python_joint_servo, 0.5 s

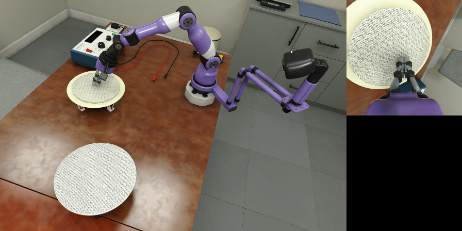R joints 12 33 84 6 36 -84, 457 -121 112, 42 -17 -89, 82 -35 46, 0. Camera 605 637 757, -41 -55 -73, -87 47 13
arm.servo_j([0.213, 0.570, 1.473, 0.098, 0.630, -1.460])
arm.gripper.move(0.000)

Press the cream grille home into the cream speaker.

arm.servo_j([0.237, 0.585, 1.475, 0.083, 0.611, -1.470])
